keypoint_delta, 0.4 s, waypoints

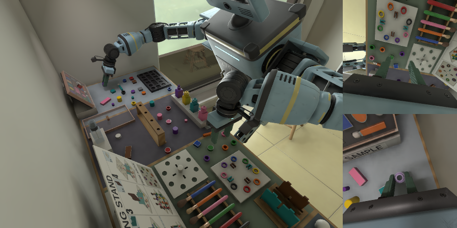R -441 623 967, -40 90 -19, -44 0 90, 26. L 156 494 408, 0 100 0, -85 0 -52, 48. Base. Camera 666, -2 68 73, 100 3 0

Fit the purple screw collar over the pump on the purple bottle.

R563475474546500480527500438 L500500500
